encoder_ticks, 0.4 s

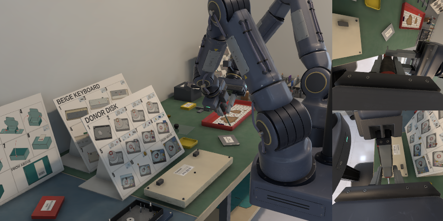R joints 6 25 -11 115 36 54 -133, 390 -153 213, 0 71 -71, 100 1 0, 29. L joints -39 44 -9 107 57 30 -18, 391 -144 216, 0 -66 -75, 0 -75 66, 29. Torso joints 589. Base. Camera -235 1229 754, 50 -80 -34, -85 -53 -2
2121,2333,1923,3361,2460,2661,540,29,1609,2545,1941,3269,2698,2384,1840,29,589,0,0,2048

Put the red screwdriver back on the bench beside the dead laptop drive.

2121,2332,1923,3361,2460,2661,541,0,1608,2544,1941,3270,2698,2384,1841,48,589,0,0,2048
